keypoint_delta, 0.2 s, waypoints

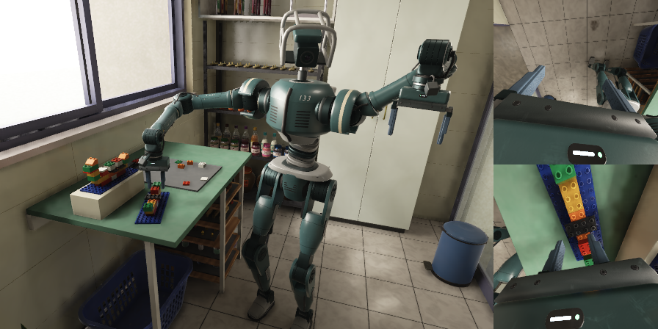R -349 583 1186, 0 100 1, -100 0 0, 44. L 460 229 827, 0 100 0, -83 0 56, 110. Base. Camera 679, 1 37 93, 100 -4 0

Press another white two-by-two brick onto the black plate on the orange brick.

R519510609502499496502501508 L500501500 B500500500
